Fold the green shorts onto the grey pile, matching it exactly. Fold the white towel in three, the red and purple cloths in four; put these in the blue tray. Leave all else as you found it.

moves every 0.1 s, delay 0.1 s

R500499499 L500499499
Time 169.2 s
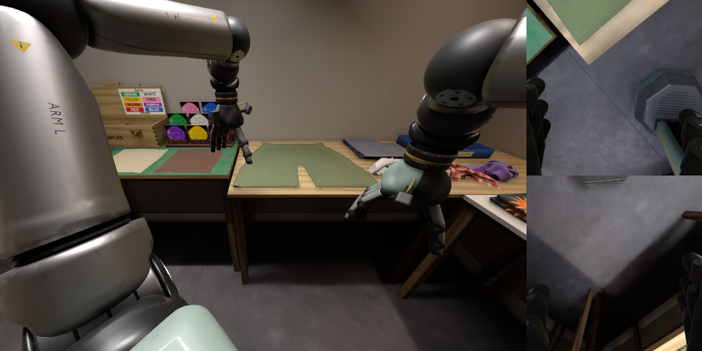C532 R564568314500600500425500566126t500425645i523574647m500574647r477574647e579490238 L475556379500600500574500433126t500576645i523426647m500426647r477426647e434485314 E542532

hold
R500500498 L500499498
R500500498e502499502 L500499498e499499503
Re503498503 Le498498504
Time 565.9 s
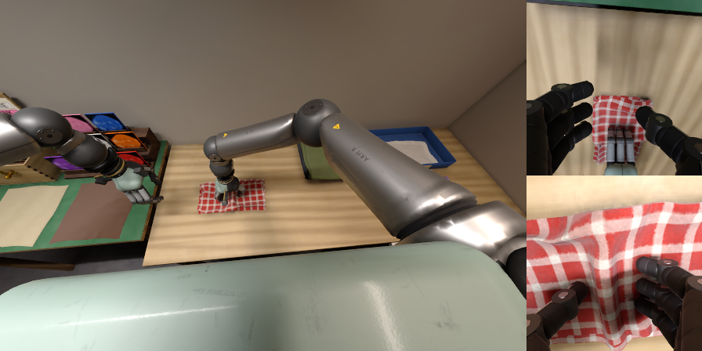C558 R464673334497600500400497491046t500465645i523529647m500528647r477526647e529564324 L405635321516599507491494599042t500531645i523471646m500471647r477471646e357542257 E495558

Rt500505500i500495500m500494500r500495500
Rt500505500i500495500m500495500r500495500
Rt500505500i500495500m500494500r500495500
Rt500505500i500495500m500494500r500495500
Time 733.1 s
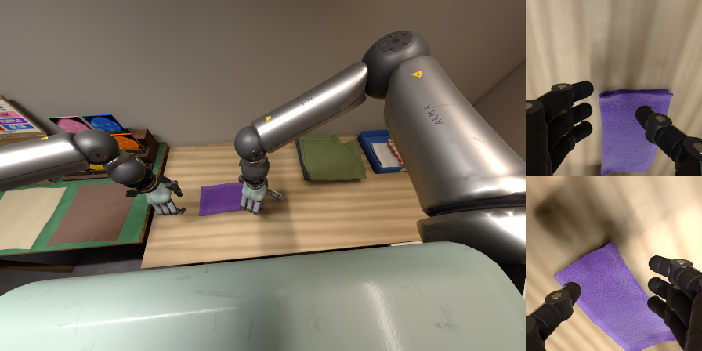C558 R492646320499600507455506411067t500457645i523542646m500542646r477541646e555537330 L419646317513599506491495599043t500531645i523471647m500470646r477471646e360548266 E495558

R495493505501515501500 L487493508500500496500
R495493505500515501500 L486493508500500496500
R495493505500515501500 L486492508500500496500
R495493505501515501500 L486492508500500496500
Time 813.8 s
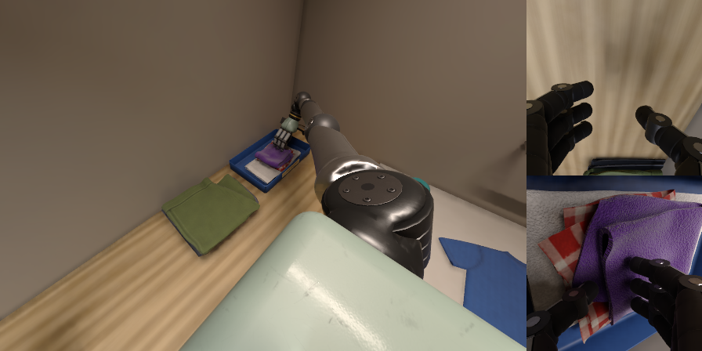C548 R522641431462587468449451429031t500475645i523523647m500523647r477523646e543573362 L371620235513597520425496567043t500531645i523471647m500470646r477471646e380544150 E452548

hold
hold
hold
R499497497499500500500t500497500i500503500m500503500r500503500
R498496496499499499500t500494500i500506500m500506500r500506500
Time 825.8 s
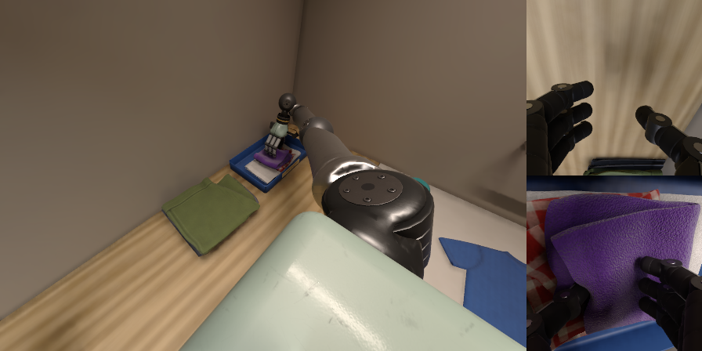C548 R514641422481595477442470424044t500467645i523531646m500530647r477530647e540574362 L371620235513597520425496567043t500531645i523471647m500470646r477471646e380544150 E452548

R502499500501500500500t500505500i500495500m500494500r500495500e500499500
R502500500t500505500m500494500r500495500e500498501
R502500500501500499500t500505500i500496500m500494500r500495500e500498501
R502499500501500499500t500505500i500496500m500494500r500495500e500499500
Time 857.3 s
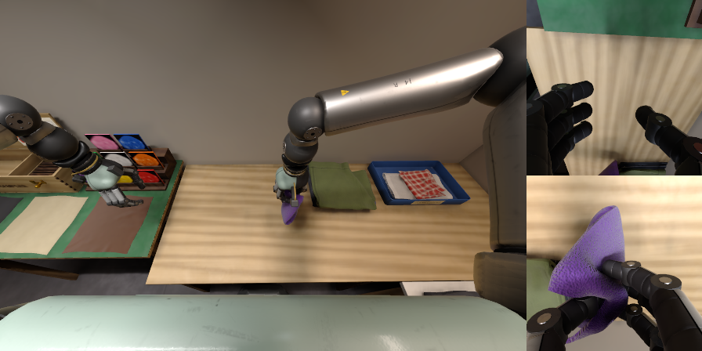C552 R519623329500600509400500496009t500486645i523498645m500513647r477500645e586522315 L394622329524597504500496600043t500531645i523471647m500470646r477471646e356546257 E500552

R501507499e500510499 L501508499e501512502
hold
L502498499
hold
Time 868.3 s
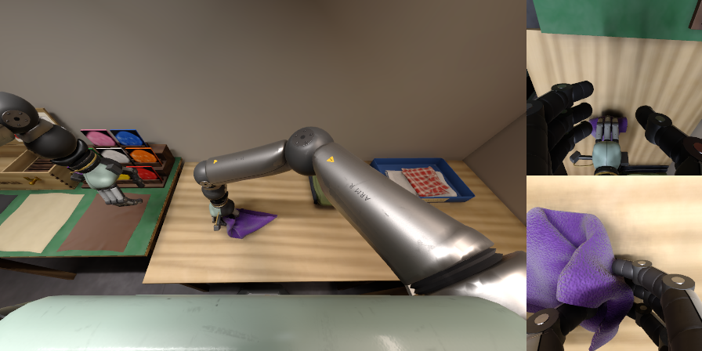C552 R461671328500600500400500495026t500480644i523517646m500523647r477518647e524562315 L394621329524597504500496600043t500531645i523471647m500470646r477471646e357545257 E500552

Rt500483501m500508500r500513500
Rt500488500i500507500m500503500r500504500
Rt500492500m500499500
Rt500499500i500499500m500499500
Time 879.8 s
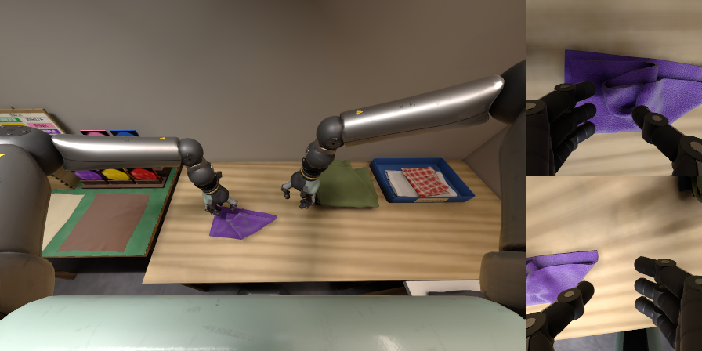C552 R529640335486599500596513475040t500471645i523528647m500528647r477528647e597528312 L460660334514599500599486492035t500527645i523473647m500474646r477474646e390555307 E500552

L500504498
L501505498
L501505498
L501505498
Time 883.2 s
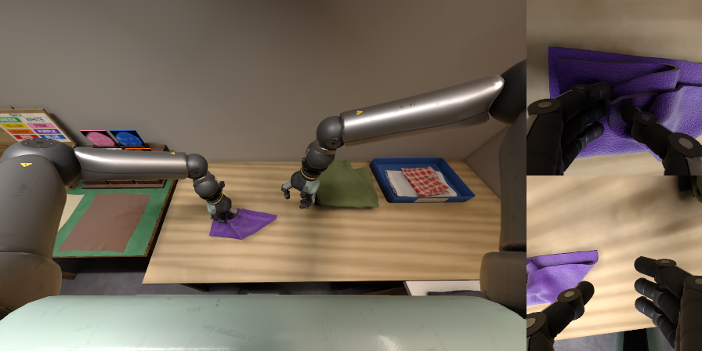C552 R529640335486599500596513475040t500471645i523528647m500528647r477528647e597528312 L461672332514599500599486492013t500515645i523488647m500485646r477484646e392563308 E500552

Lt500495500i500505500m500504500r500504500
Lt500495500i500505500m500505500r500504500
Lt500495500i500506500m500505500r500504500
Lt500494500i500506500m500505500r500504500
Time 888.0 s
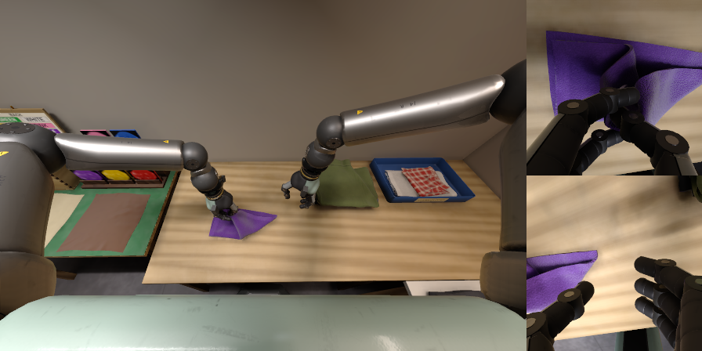C552 R529640335486599500596513475040t500471645i523528647m500528647r477528647e597528311 L465657328514599500599486492001t500504644i523513640m500486648r477506641e392555308 E500552

L511491483496495499500
L511491482496495500500
L511491482496496500500
L511491482495496500500t500477485
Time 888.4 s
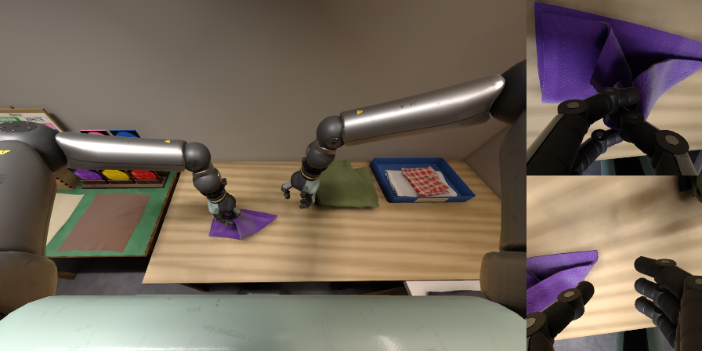C552 R529640335486599500596513475040t500471645i523528647m500528647r477528647e597528312 L470654320515599495599485500000t500504644i523513640m500486648r477506641e393554310 E500552

L510491483495496499500
L510491483496495499500
L510492482496495500500
R500499499 L511492481496496500500
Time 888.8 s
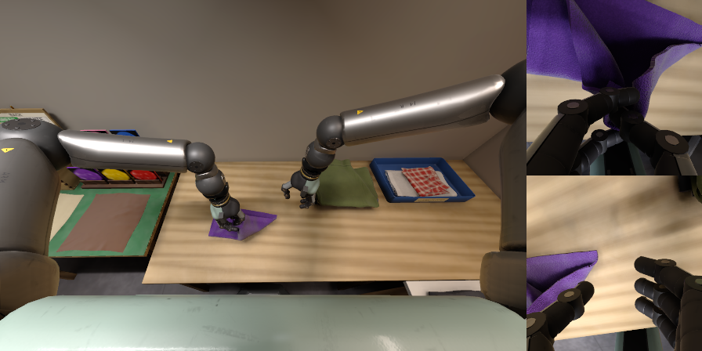C552 R529640335486599500596513475040t500471645i523528647m500528647r477528647e597528311 L474650313516598490599485508000t500504644i523513640m500486649r477506641e395554311 E500552

L511497481495496500500
L511502480495496500500
L510505479496496501500
L510506479496496501500
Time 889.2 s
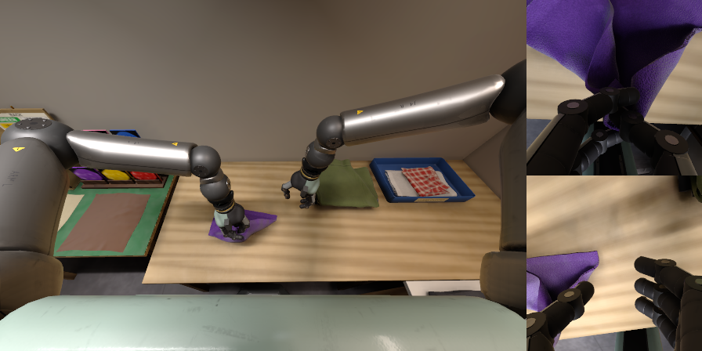C552 R529640335486599500596513475040t500471645i523528647m500528647r477528647e597528312 L479650305516597484598486515000t500503644i523513640m500485649r477506641e399556313 E500552

L511506479495496501500e510506505
L511505479495496501500
L510505479496496501500
L511505478496495500500
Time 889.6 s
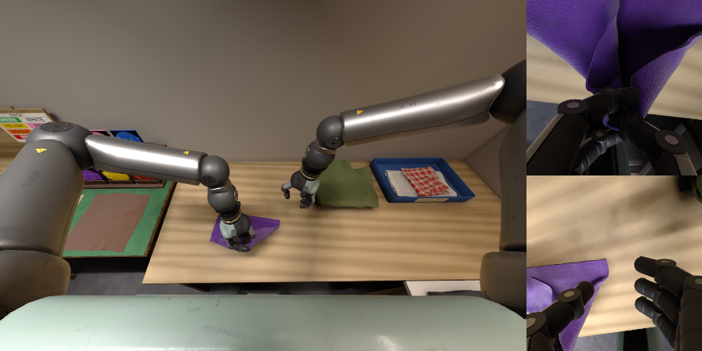C552 R529640335486599500596513475040t500471645i523528647m500528647r477528647e597528312 L483653296515596478597489521000t500503644i523513640m500485649r477506641e404560315 E500552

L511505479496495500500
L510505480496496501500
L506502488
hold
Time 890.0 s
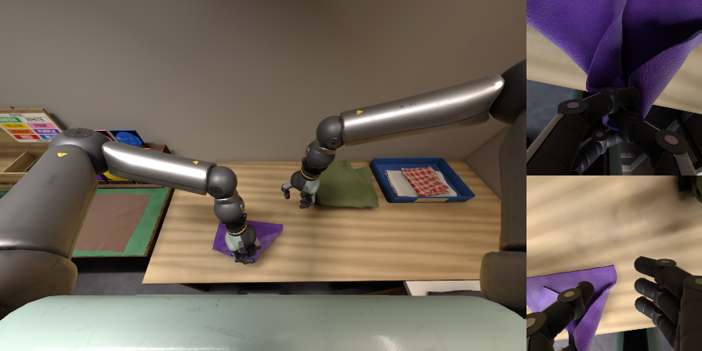C552 R529640335486599500596513475040t500471645i523528647m500528647r477528647e597528312 L488655288516595474596492528000t500503644i523513640m500485649r477506641e408564316 E500552

hold
hold
hold
hold
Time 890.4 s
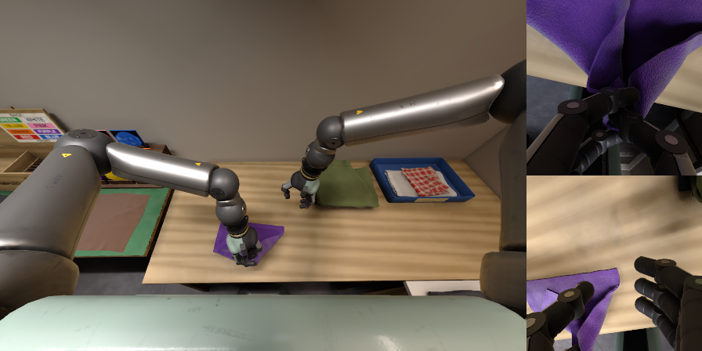C552 R529640335486599500596513475040t500471645i523528647m500528647r477528647e597528312 L488655288516595474596492528000t500503644i523513640m500485649r477506641e408564316 E500552

hold
R504498503500506500500 L506502498500497500500
R507497507499512500500 L513505498499494500500
R509497509498514500500 L516506498499493501500
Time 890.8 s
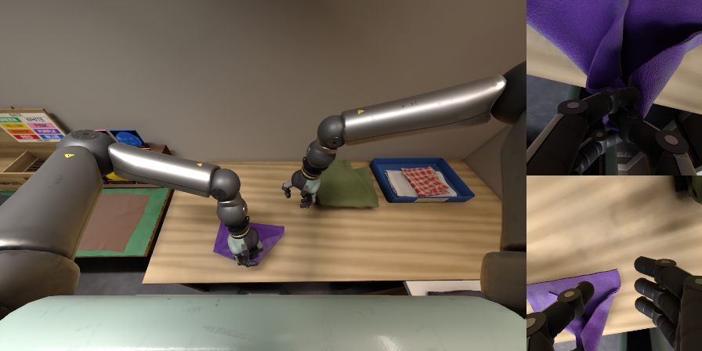C552 R530640337486599500593513467040t500471645i523528647m500528647r477528647e598528311 L491656287517595474594492532000t500503644i523513640m500485649r477506641e410565316 E500552

R509497508498514500500 L516505498500493501500
R509497508498514500500 L515505497500493500500
R509497508498513500500 L515505497500493500500
R508497508498513500500 L515505497500493501500
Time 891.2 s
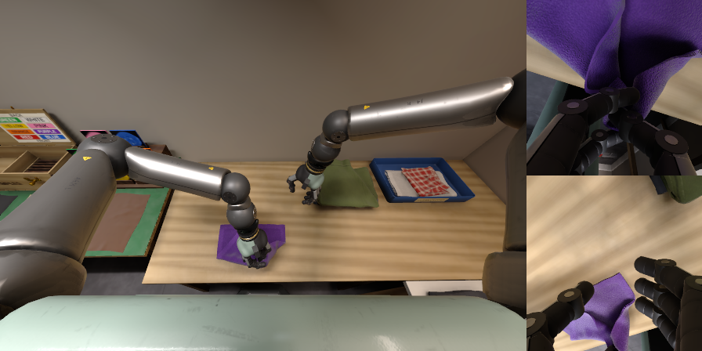C552 R534639341486599500584512448040t500471645i523528647m500528647r477528647e601529310 L497659287519595475591493542000t500503644i523513640m500485649r477507641e415569317 E500552

R508497508499514500500 L515505498500494501500
R509497508499514500500 L515505498500493500500
R509497507498514500500 L515505497500493500500
R507497504498514500500 L512507497500495501500
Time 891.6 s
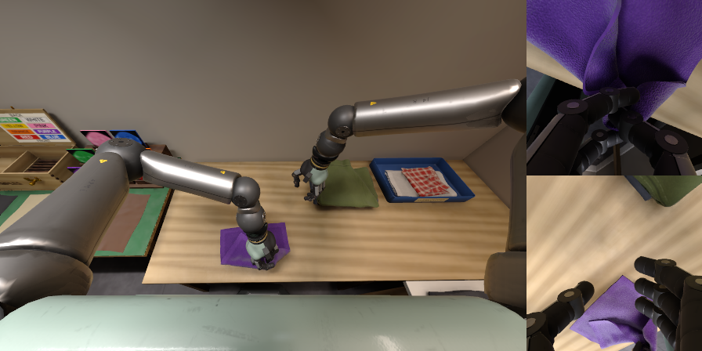C552 R538638345486599500572510431040t500471645i523528647m500528647r477528647e603530309 L504661286520595477586494551000t500503644i523513640m500485649r477507641e421572318 E500552

R505498501498514500500 L508509496500497501500
R505499499498514500500 L506509496501497501500
R505499499498514500500e501500499 L506509496501497501500
R505499499498514499500 L507509496501497502500
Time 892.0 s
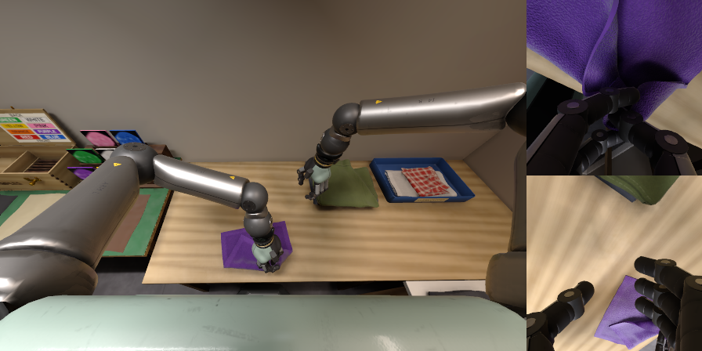C552 R541637345485599500555508417040t500471645i523528647m500528647r477528647e605531307 L508665285519596478584496555000t500503644i523513640m500485649r477507641e426576318 E500552

R505499499498514499500 L507509496501497502500
R506500499499514500500 L507509497501497501500
R505499499499513500500 L506509496501498501500
R502499499499508500500 L504505497501498501500
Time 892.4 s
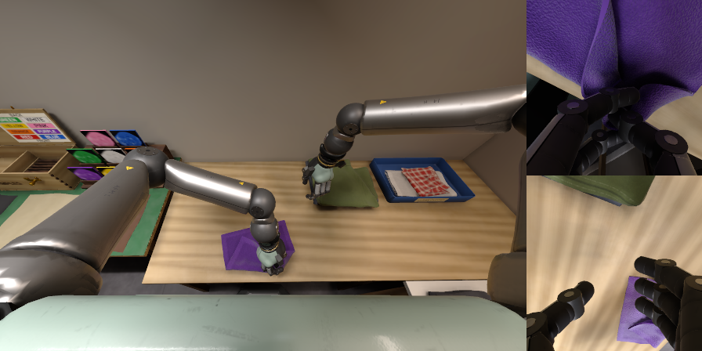C552 R543637345486599500537506407040t500471645i523528647m500528647r477528647e607532306 L511669284517596480582498558000t500503644i523513640m500485649r477507641e431579318 E500552

hold
hold
hold
hold
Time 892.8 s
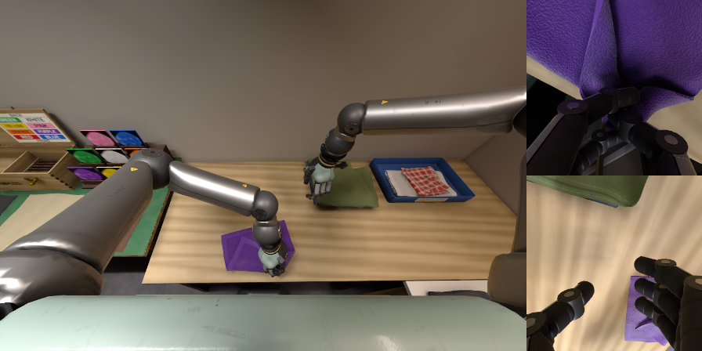C552 R543637345486599500535505406040t500471645i523528647m500528647r477528647e607532306 L511670284517597480581498559000t500503644i523513640m500485649r477507641e432579318 E500552

L499500499
R499499498 L498500499
hold
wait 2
R499499499 Lt500482488i500496502m500521492r500499500
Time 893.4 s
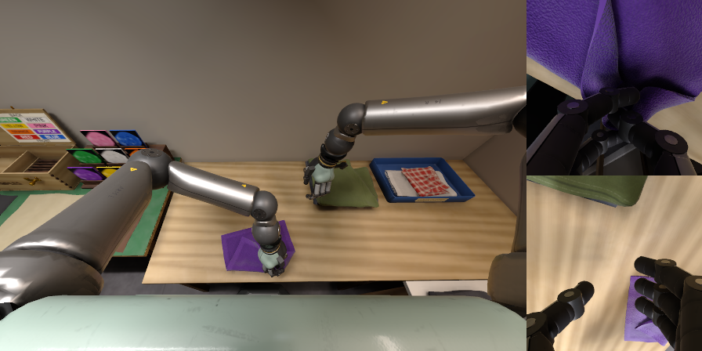C552 R543637345486599500535505406040t500471645i523528647m500528647r477528647e607532306 L511670284517597480581498559000t500503644i523513640m500485649r477507641e432579318 E500552

Lt500498496i500483505m500508495r500486504
Lt500518501i500471507m500494498r500475505
Lt500524502i500468505m500490498r500471505
Lt500527502i500478502m500488498r500475502
Lt500516501i500484501m500492500r500485501
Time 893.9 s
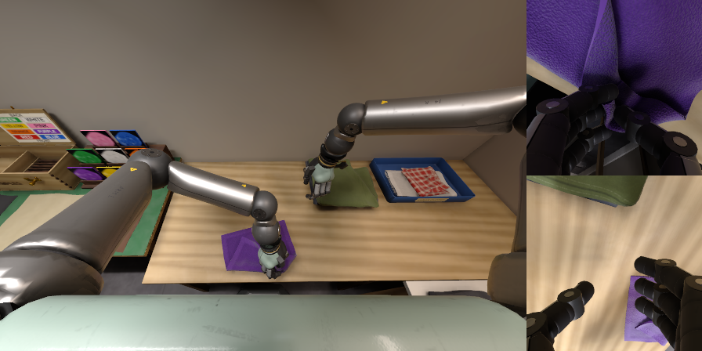C552 R543637345486599500535505406040t500471645i523528647m500528647r477528647e607532306 L511670284517597480581498559021t500517644i523485646m500479647r477483646e432579318 E500552

Lt500507500r500494500
hold
Li500498500
Lm500501500
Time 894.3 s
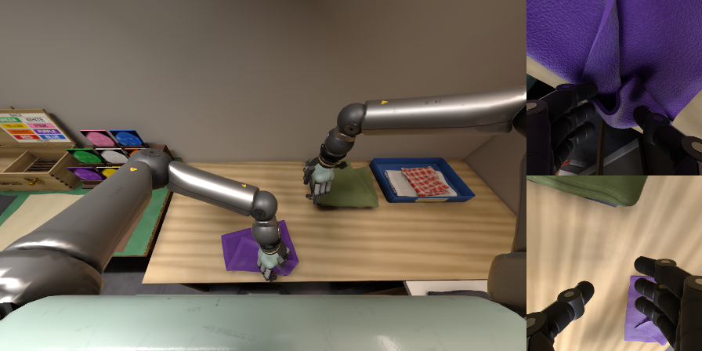C552 R543637345486599500535505406040t500471645i523528647m500528647r477528647e607532306 L511670284517597480581498559036t500528645i523474647m500474647r477474646e432579318 E500552

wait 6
R498500497500501499500i500499500m500499500 L498490500500499501500
R497500496t500504499i500497499m500497499r500498499 L496480501501498502500e502483506
R497501495500501499500t500501500i500498500m500498500r500499500 L496476502502497502500
R498501495500502498500t500503500r500499500 L496476501501496502500
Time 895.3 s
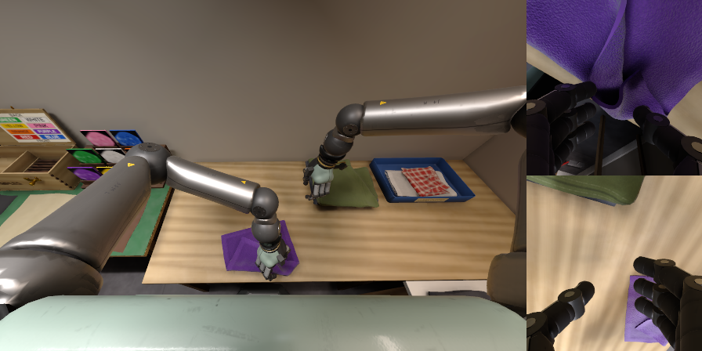C552 R543638344487599500534505406036t500472644i523526646m500526646r477527646e607532307 L510663284516597482579498561036t500528645i523474647m500474647r477474646e432574320 E500552

R497501495500502498500t500506499i500497500m500497500r500496500 L496476501501496503500
R496501495500502498500t500500501i500499500m500499500r500500501 L494478502501496503500e503476506
R495503494m500501500r500499500 L487485504501493502500e493474505
R493505493t500497501i500501500m500501500r500501500 L479492507501489502500e481484501
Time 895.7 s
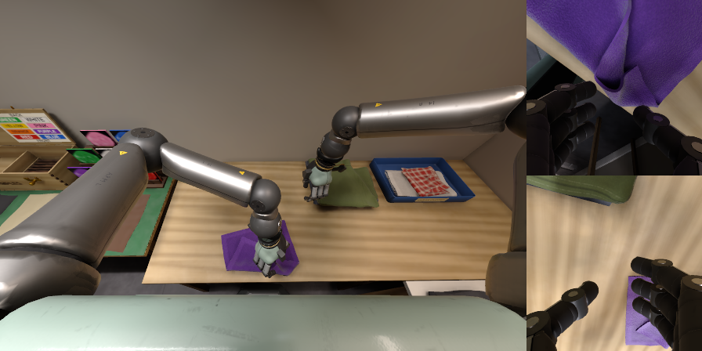C552 R541639342490599500531504405034t500474645i523525647m500525646r477526647e605532308 L507655286513598485574500567036t500528645i523474647m500474647r477474646e432564322 E500552

R492505492499501499500 L475495508501487502500e474493498
R492505492 L474496508502486502500e473495497
R492506492 L474496508502486502500e474494496
R493506492501501499500 L474496508502487502500
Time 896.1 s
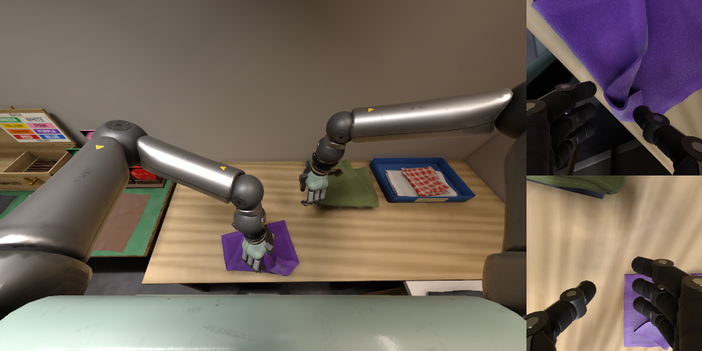C552 R539642339490600499530502405036t500472645i523526647m500526647r477526646e603534309 L496653290513599490559501581036t500528645i523474647m500474647r477474646e421561321 E500552

R493506492 L475496508502487502500
R493506492500501499500 L475496508501487502500
R493506492 L475495509501487502500
R493505493 L475495509502487502500
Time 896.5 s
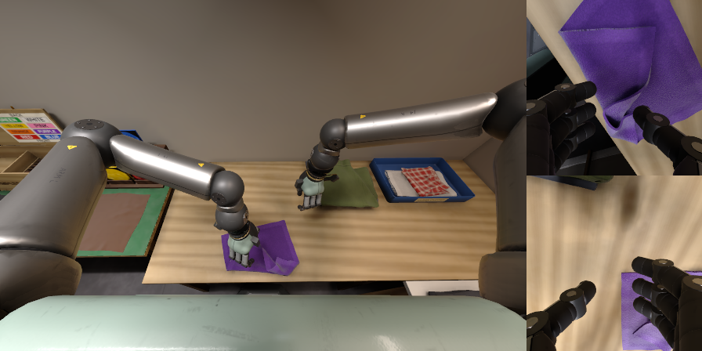C552 R536645336492600500529502404036t500472645i523526647m500526647r477526646e601536311 L485651294512599494542500591036t500528645i523474647m500474647r477474646e410559318 E500552

R493505493500500499500 L476496508502487502500
R492507491500501499500 L476497508501486502500
R489510488500501498500 L479503508501485503500e485490495
R485513486500501498500 L482509509500484504500e495490498
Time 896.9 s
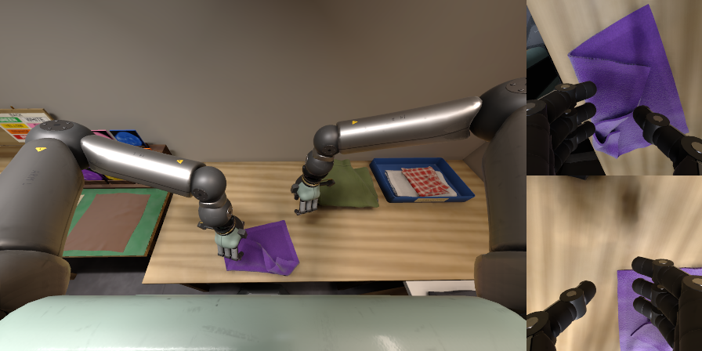C552 R532648333494600500528502404036t500472645i523526647m500526647r477526646e597538314 L475651298510600498522499598036t500528645i523474647m500474647r477474646e401556314 E500552

R484514484500501498500 L485512509500484504500e496496499
R484515484500501498500 L485512509500483503500e493502496
R484515484500501498500 L484512509500483503500
R484515483500502498500 L484512509500484504500
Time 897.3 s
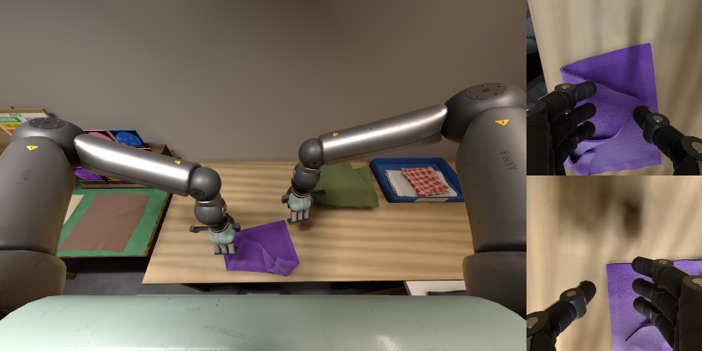C552 R525655326497600500526500404036t500472645i523526647m500526647r477526646e589543318 L468657303505600500496500600036t500528645i523474647m500474647r477474646e399556313 E500552

R484515483500502498500 L485513509500484504500
R485514485500501498500 L486512508500484503500
R491508491 L491506505500490502500
R497502496
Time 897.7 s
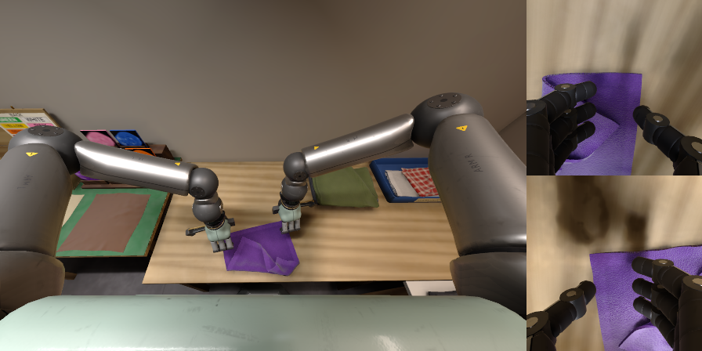C552 R520661320500600499525500403036t500472645i523526647m500526647r477526646e581548320 L463661306500600500476500597036t500528645i523474647m500474647r477474646e397559311 E500552

hold
hold
hold
L501500499
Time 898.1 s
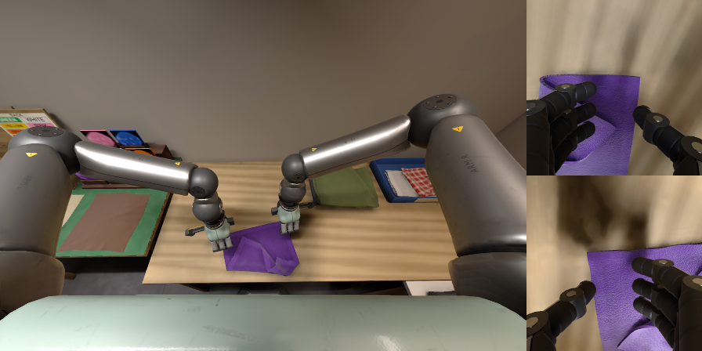C552 R519661320499600500525500403036t500472645i523526647m500526647r477526646e581548321 L462661306500600500476500597036t500528645i523474647m500474647r477474646e397559311 E500552

R501500500
R502500500
L500499499
hold
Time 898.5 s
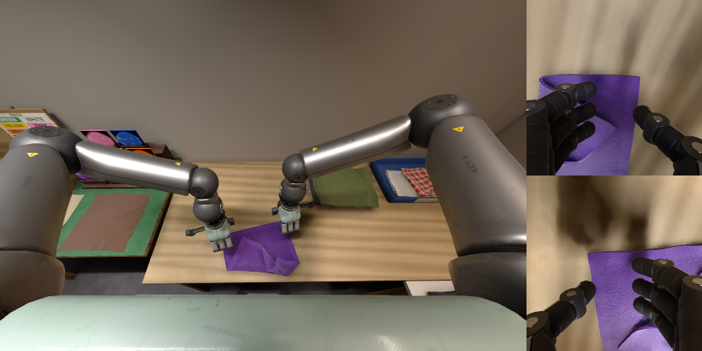C552 R520661321499600500525500403036t500472645i523526647m500526647r477526646e581548320 L463661306500600500476500597036t500528645i523474647m500474647r477474646e397559311 E500552

hold
R500505499501500499500 L500506499
R500512499 L500512499
R500515498e494507502 L500514498
R501514499e496507501 L500514499e500507500
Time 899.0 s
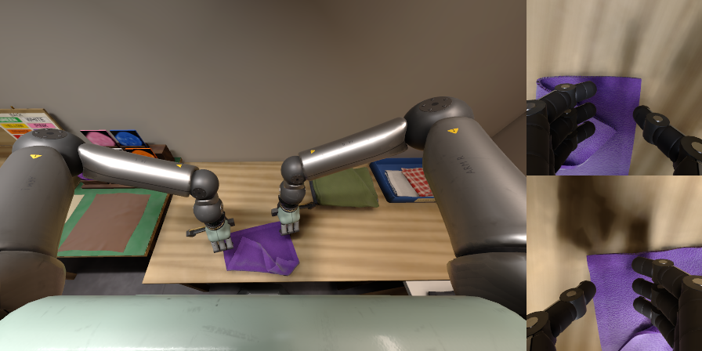C552 R520665321500600500525500403036t500472645i523526647m500526647r477526646e579550321 L463665306500600500476500597036t500528645i523474647m500474647r477474646e397562311 E500552

R501514499 L500514498
R501514498 L500514499
R501514498 L500514498
R501513499 L500513499501500500500
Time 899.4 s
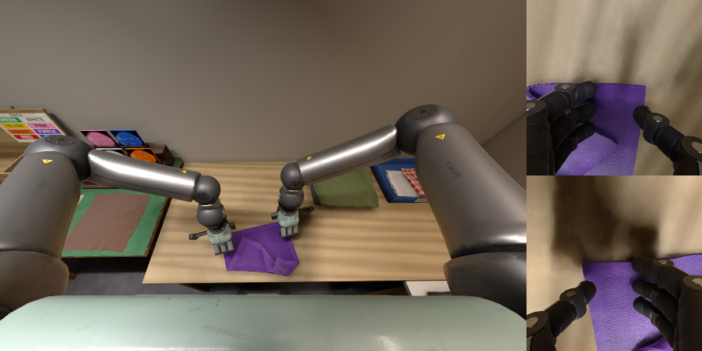C552 R520671320500600500525500403036t500472645i523526647m500526647r477526646e578555321 L462671306500600500476500597036t500528645i523474647m500474647r477474646e398565311 E500552

R500508499 L500508499
hold
hold
hold
